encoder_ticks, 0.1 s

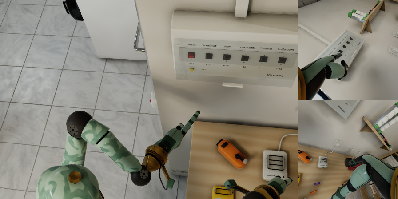R joints 155 3 1 66 -3 -52 0, 500 -186 1248, 0 0 -100, 100 0 0, 81, tips 13 -10 103, 18 89 104, 3 90 105. L joints 149 19 64 123 61 93 -76, 434 102 1258, 62 34 -71, -73 -7 -68, 0, tips 22 -70 73, 23 -122 80, 5 -34 54. Torso joints 770. Camera 174 -275 2298, 21 44 -87, 80 -59 -11
3815,2078,2058,2803,2018,1458,2044,81,13,-10,103,18,89,104,3,90,105,3746,2263,2776,3453,2743,3105,1185,0,22,-70,73,23,-122,80,5,-34,54,770

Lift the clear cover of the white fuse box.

3816,2079,2058,2803,2018,1457,2044,81,13,-10,103,18,89,104,3,90,105,3675,2176,2679,3436,2605,3159,1300,0,22,-70,73,23,-122,80,5,-34,54,770
